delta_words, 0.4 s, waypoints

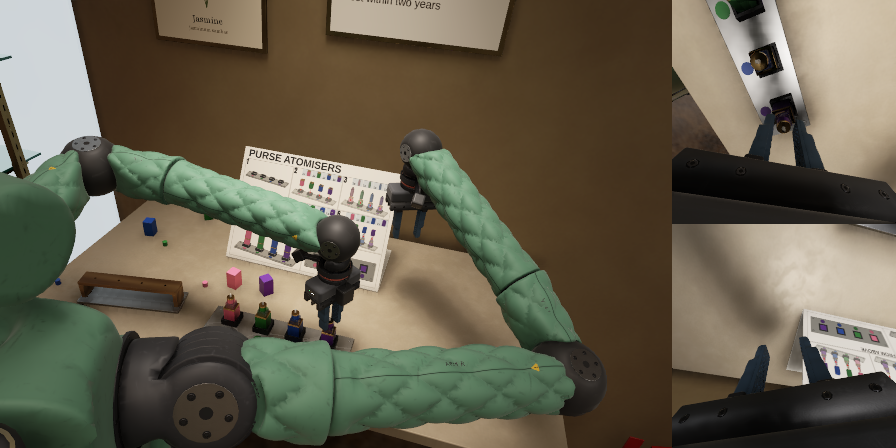R 203 606 915, 0 100 0, -99 0 -16, 40. L 31 706 718, -1 100 0, 73 0 69, 25. Base. Camera 1638, 3 54 84, 100 -6 0

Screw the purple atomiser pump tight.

R right 0 L down 1 cw 27 close 21 B500500500
